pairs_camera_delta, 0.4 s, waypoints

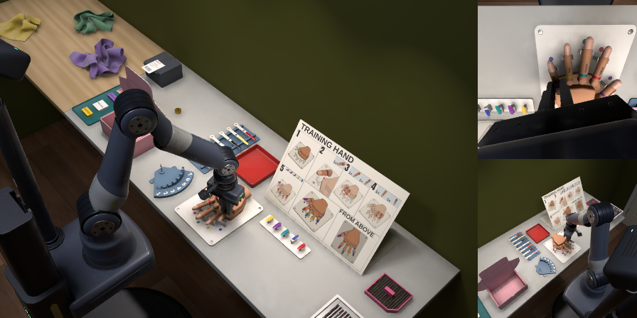R -38 161 1764, 1 70 72, -84 -38 38, 12. Base. Camera 1444, -1 -70 -72

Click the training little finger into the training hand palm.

position x=+0 y=+3 z=+3 rotation rx=-0.2 ry=-0.2 rz=-0.1 grip=-12 | base forward=+0 left=+0 turn_left=+0.0
